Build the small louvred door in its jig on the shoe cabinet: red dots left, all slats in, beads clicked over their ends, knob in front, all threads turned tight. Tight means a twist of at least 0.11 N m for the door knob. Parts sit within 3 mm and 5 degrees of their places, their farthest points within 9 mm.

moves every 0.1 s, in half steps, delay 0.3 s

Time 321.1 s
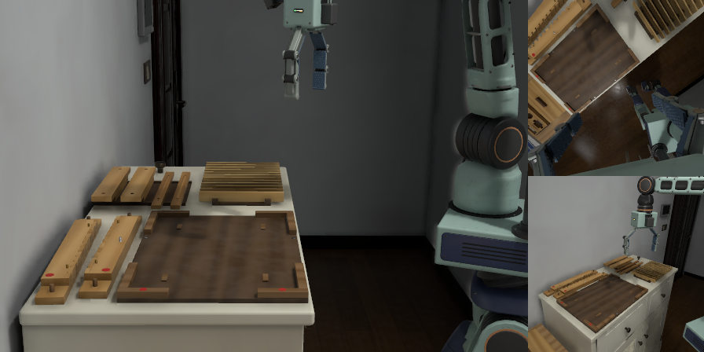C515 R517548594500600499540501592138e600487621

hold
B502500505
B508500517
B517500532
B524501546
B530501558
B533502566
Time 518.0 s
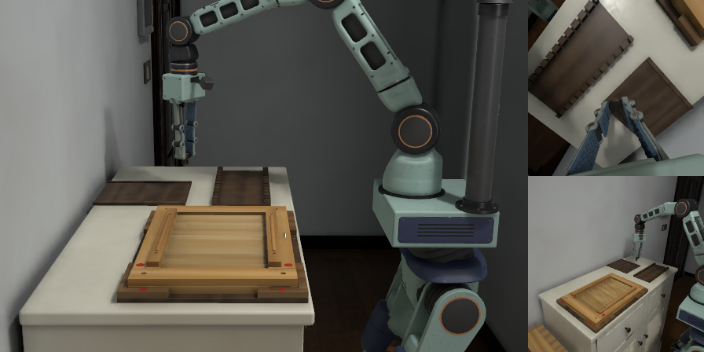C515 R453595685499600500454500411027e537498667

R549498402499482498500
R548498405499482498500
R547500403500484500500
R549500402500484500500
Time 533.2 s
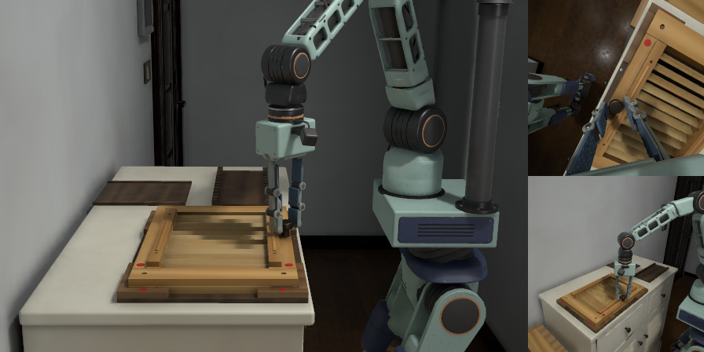C515 R508603578501600500441500419035e555493639

R500500500500494500500
R499500498501548502500
R499500498501588502500
R499500498503606500500
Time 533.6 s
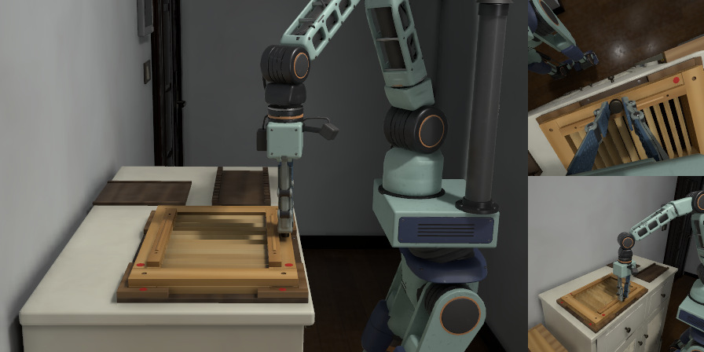C515 R508603578502600500492500400028e554493640

R500500500503608500500
R500500500501608502500
R498500501501606502500
R500500500503606500500
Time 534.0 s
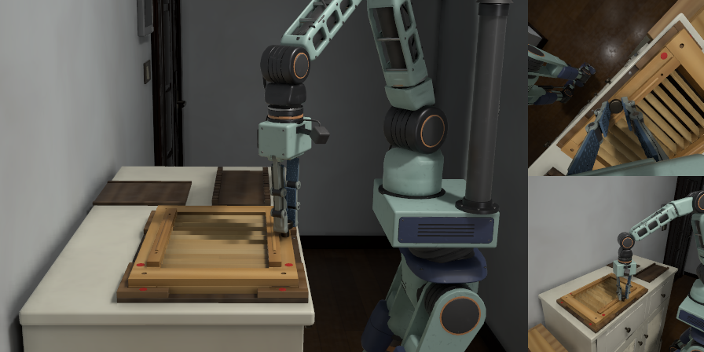C515 R508603578502600500433501425027e556493638

R500500500503606500500
R500500500501606502500
R501500502501606502500
R501500502503608500500
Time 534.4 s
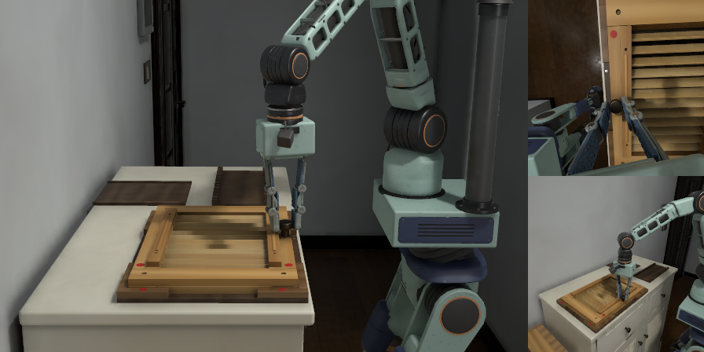C515 R508603578502600500400502497027e557493637

R500500500503606500500e513500487
R500500500503606500500
R500500500504606502500
R500500500504608502500
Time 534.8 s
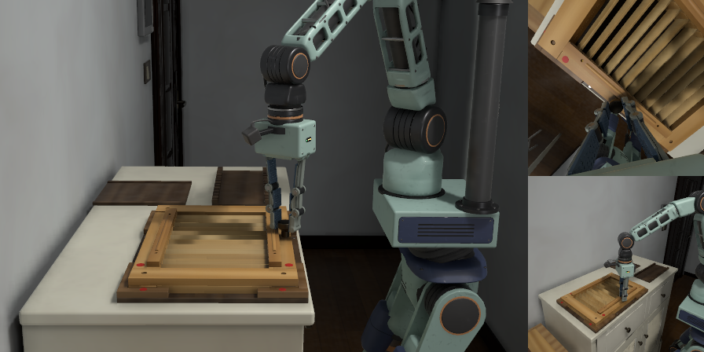C515 R508603578502600499429502570027e559492635

R500500500504606502500
R500500500503606500500
R500500500503606500500
R502498499503608500500
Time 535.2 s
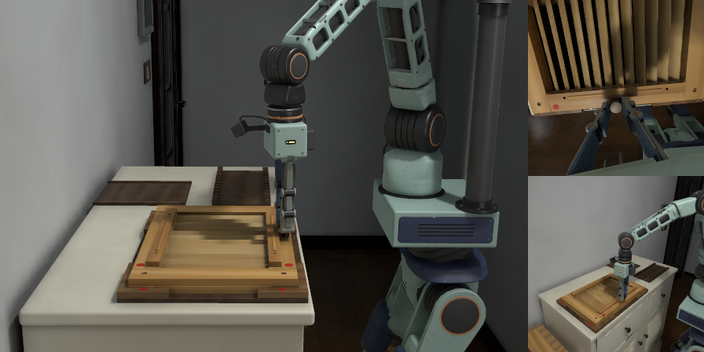C515 R508603578502600499502501600027e561492633

R502498499503606500500
R500498500503606500500
R500498500501606502500
R500498500501606502500
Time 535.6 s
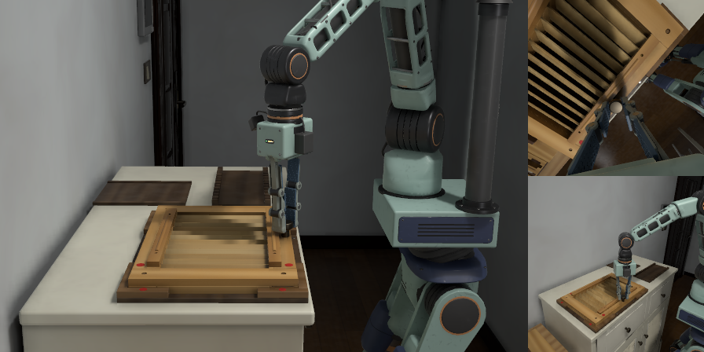C515 R508603578502600500574499567027e563493631

R499498498503608500500
R499498498501606502500
R499498498501600502500
R499498498501562502500
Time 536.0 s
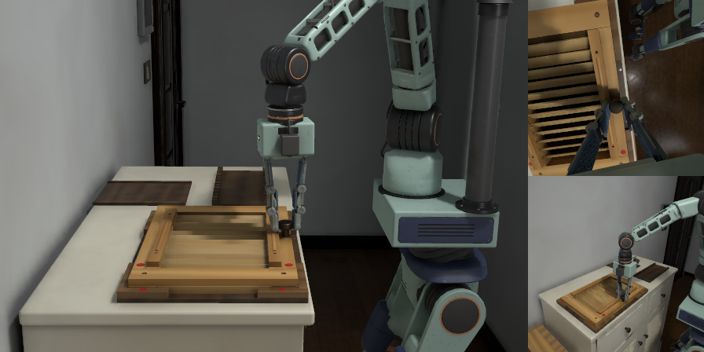C515 R508603578502600500600498494027e565493629

R499498498501522502500
hold
hold
R499498498500494503510
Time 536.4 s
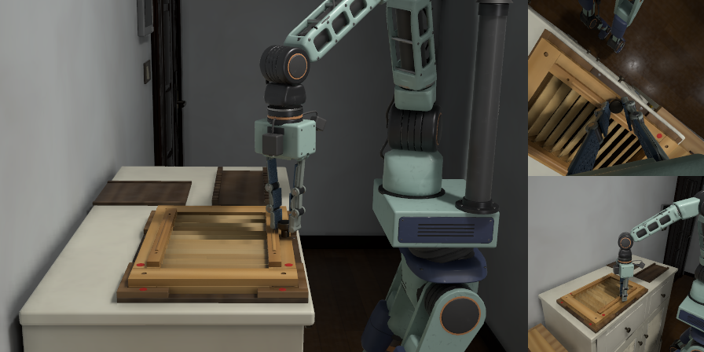C515 R508603578502600500580498440027e566493628

R499498498500484503508
R500500500500448500500
R501502502499412498500
R500500503499396498500e495500504
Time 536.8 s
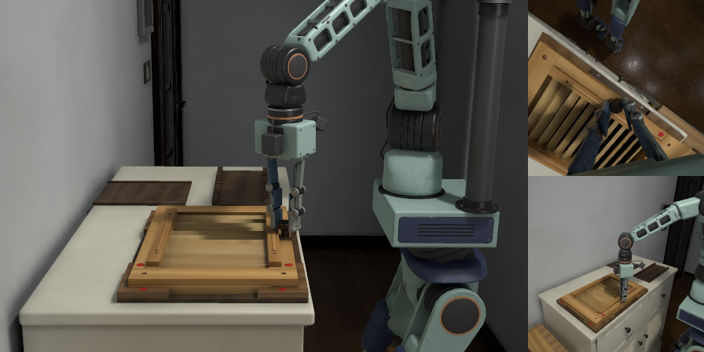C515 R508603578501600499581499442032e566493629

R501500502500392500500
R502500499500394500500
R500500500499394498500
R498500501499392498500
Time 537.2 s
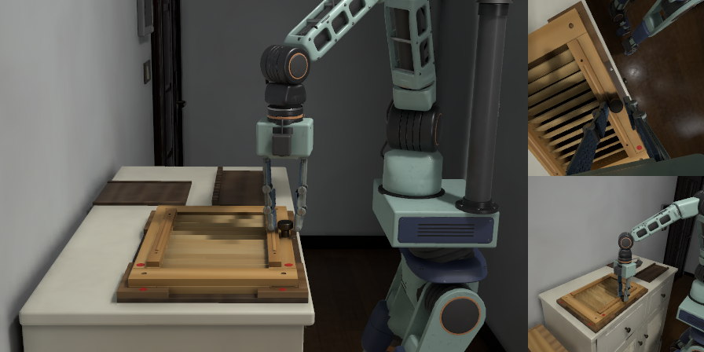C515 R508603578502600500600498503035e565493630

R500500500497392500500
R500500500497394500500
R500500500499394498500
R500500500499394498500
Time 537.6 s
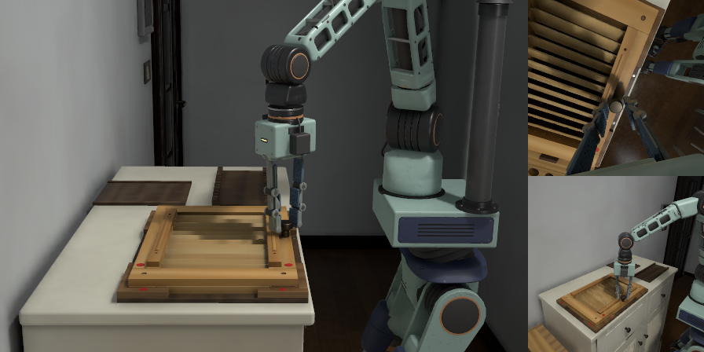C515 R508603578501600500567499575035e563492632

R500500500499394498500
R500500500499394498500
R500500500499394498500
R500500500497392500500
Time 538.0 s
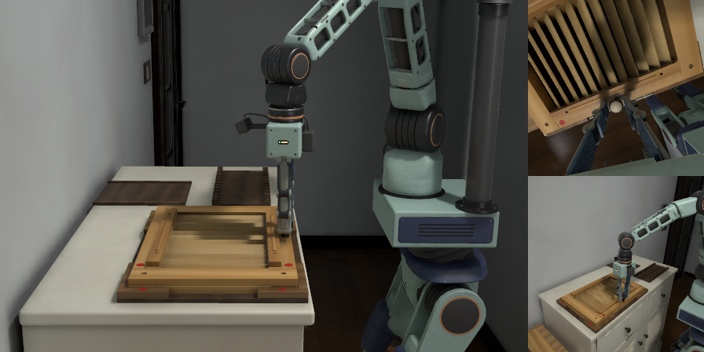C515 R508603578501600500492500600035e561492634

R500500500497392500500
R500500500499394498500
R500500500499394498500e496500501
R500500500497392500500
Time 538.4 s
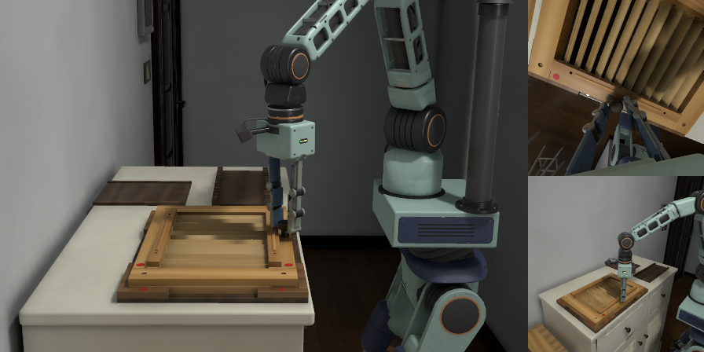C515 R508603578501600500422501563035e559492636

R502500499497394500500
R500500500498394501500
R500500500500394500500
R500500500499394498500
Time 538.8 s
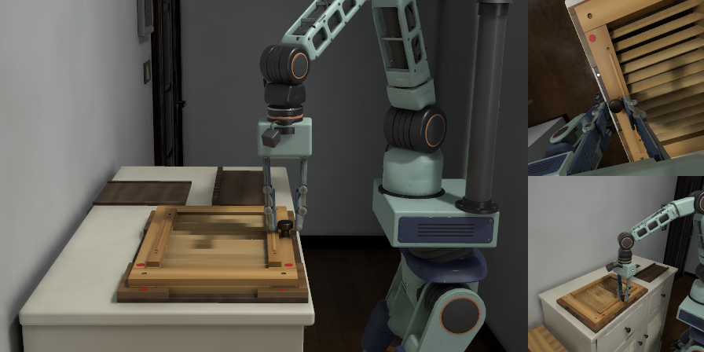C515 R508603578502600500401502486035e557492637

R500500500497394500500
R500500500497394500500
R500500500499402498481
R500502500499444498500
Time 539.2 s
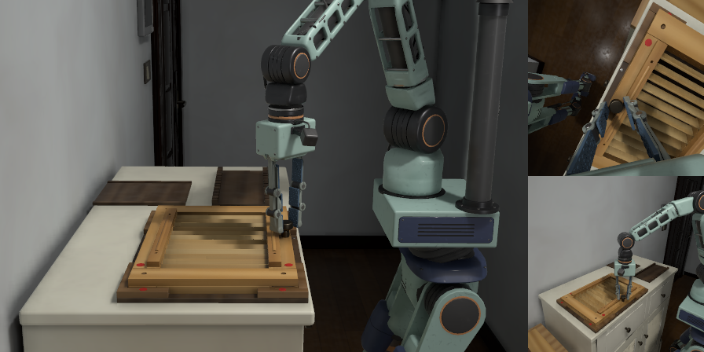C515 R508603578502600500441501419035e555492639

R500502500500496500500
R500500500501548502500
R500500500501588502500
R500500500501604502500
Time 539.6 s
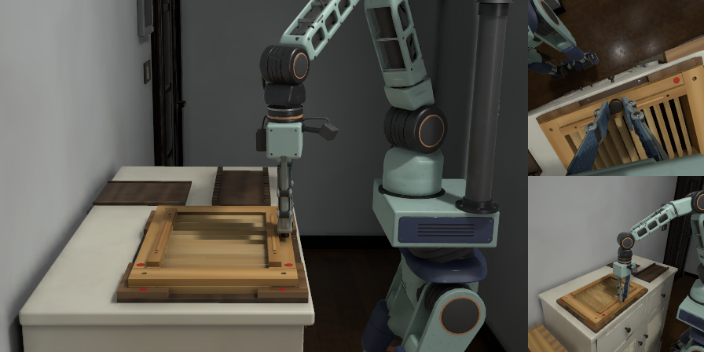C515 R508603578502600500492500400028e554493640

R500500500503606500500
R500500500503608500500
R500500500501608502500
R500500500501606502500
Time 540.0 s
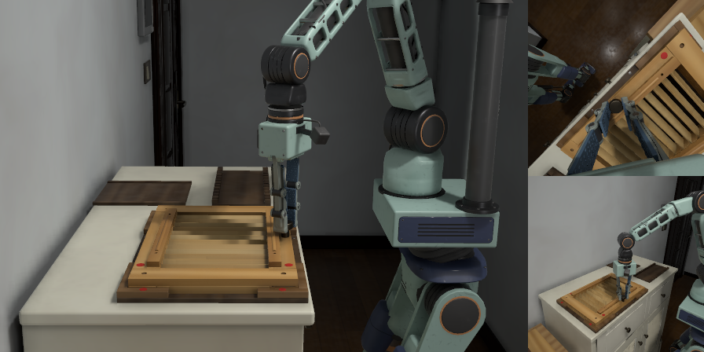C515 R508603578501600500434501425027e555493638

R500500500501606502500
R500500500501606502500
R500500500501608502500
R500500500503606500500e514500488
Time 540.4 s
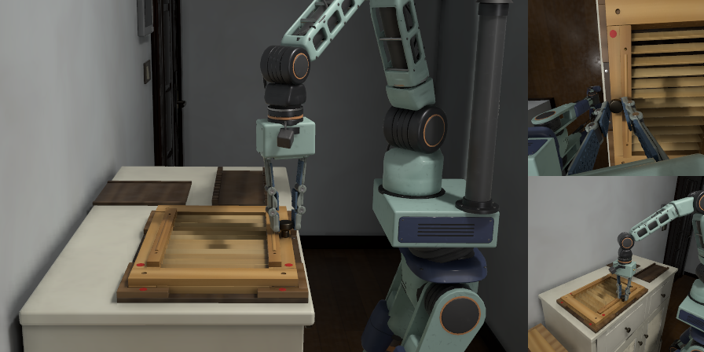C515 R508603578502600500400502497027e557492637

R500500500503606500500
R500500500503606500500
R500500500501606502500
R500500500504606502500
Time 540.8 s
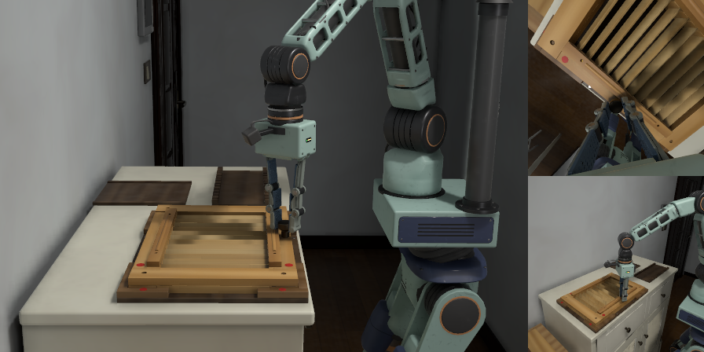C515 R508603578502600500429502570027e559493634

R500500500504606502500
R500500500503608500500
R500500500503606500500
R500500500503606500500
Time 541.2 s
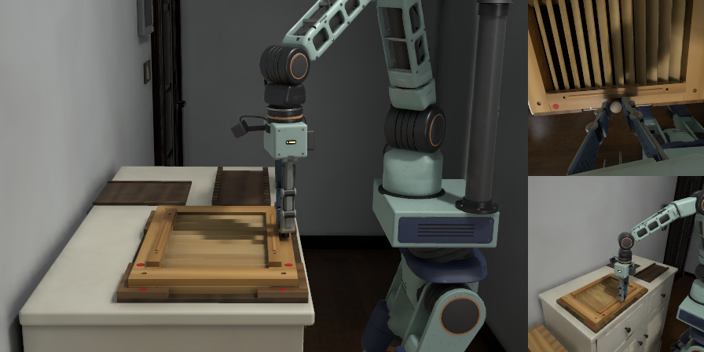C515 R508603578502600500502500600027e561492633

R500500500503606500500
R500500500501606502500
R500500500501606502500
R500500500503608500500
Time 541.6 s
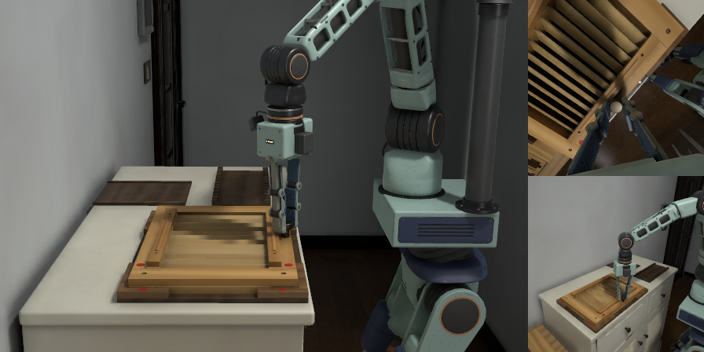C515 R508603578502600500574499568027e563493631

R500500500501606502500
R500500500503606503500
R500498500501600502500
R500498500501562502500
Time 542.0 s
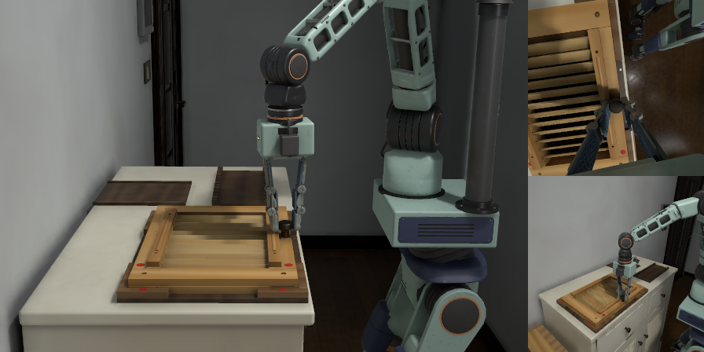C515 R508603578502600500600498493027e565493630

R500498500501522502500
hold
hold
hold
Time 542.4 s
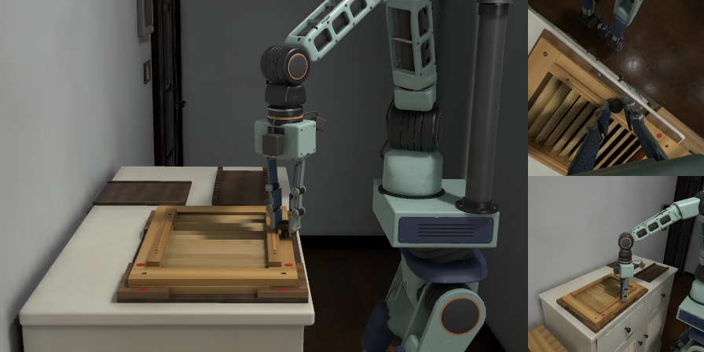C515 R508603578502600499580498440027e566493628

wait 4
R499498498501494502510
R499498498501484502509e505500496
R500498500500448500500
R503500500499412498500
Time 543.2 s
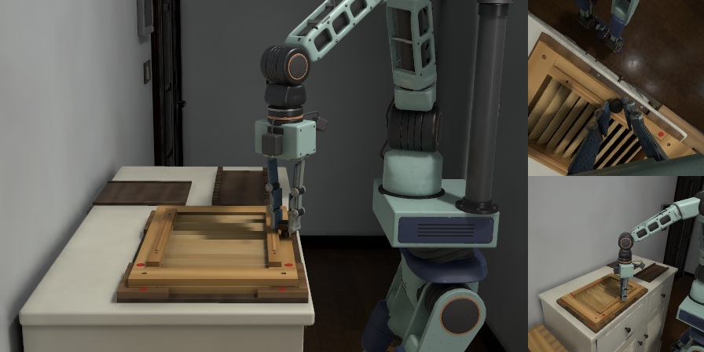C515 R508603578502600500581498441029e566493628

R498500501499398498500
R500500500498394501500
R500500500497394500500
R501500502499392498500
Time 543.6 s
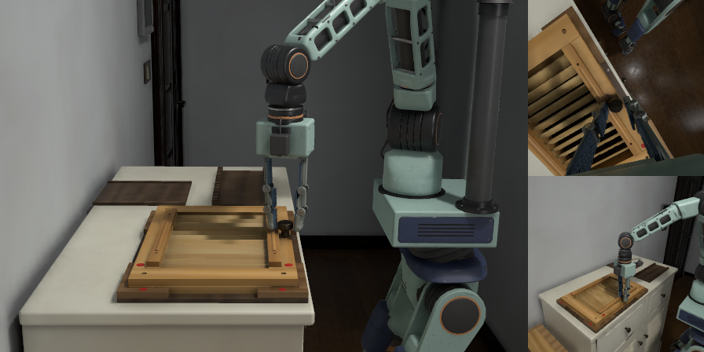C515 R508603578502600500600498494036e565493629

R498502501499394498500
R500502500499392498500
R500500500499392498500
R500500500497396500500
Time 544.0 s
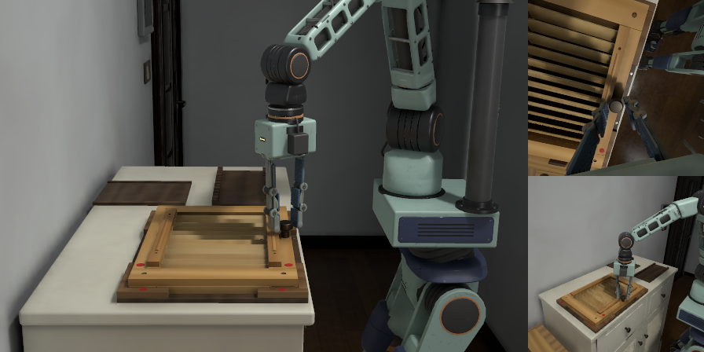C515 R508603578502600500574499567036e563493632

R502500499497394500500
R500500500499394498500e497500503
R500500500499392498500
R502500499499394498500
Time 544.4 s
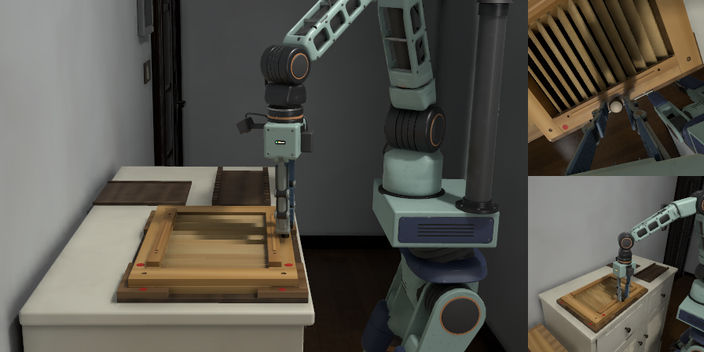C515 R508603578501600500502500600036e561492634

R500500500497396500500
R500500500497394500500
R498500501498394501500
R500500500500394500500
